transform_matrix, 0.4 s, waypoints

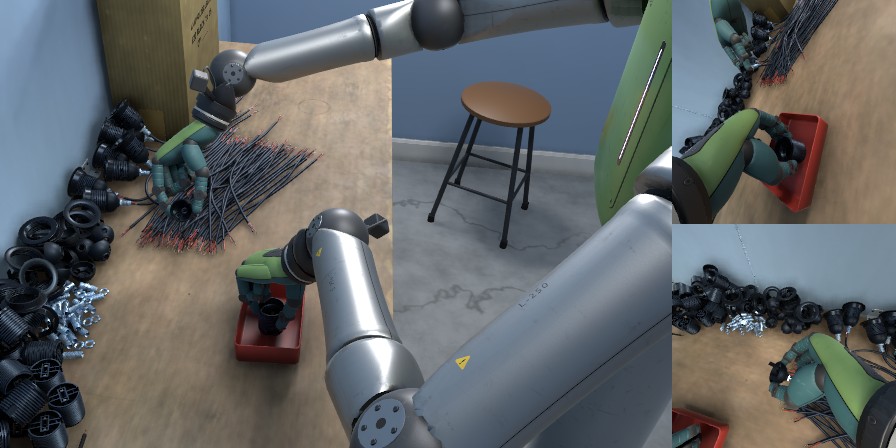R 680 -36 94, -34 53 -78, 94 18 -28, 16, tips 19 25 124, 17 67 125, 6 45 63, -10 43 56, -22 42 51. L 494 80 35, 7 12 -99, -87 50 -1, 30, tips 15 -24 124, 26 -69 126, 7 -68 125, -10 -43 56, -22 -42 51. Camera 270 709 714, 17 -77 -61, -96 -26 6
right matrix: 0.005 0.942 -0.337 0.680 0.828 0.185 0.529 -0.036 0.560 -0.282 -0.779 0.094; gripper: 0.016; thumb: 0.019 0.025 0.124; index: 0.017 0.067 0.125; middle: 0.006 0.045 0.063; ring: -0.010 0.043 0.056; little: -0.022 0.042 0.051
left matrix: -0.496 -0.865 0.075 0.494 -0.857 0.501 0.118 0.080 -0.140 -0.005 -0.990 0.035; gripper: 0.030; thumb: 0.015 -0.024 0.124; index: 0.026 -0.069 0.126; middle: 0.007 -0.068 0.125; ring: -0.010 -0.043 0.056; little: -0.022 -0.042 0.051

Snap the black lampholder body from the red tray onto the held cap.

right gripper: 0.001; thumb: 0.018 0.052 0.115; index: 0.020 0.041 0.115; little: -0.021 0.041 0.051
left matrix: -0.496 -0.865 0.075 0.496 -0.857 0.502 0.118 0.080 -0.140 -0.005 -0.990 0.047; gripper: 0.015; thumb: 0.021 -0.065 0.105; index: 0.021 -0.044 0.117; middle: 0.005 -0.048 0.116
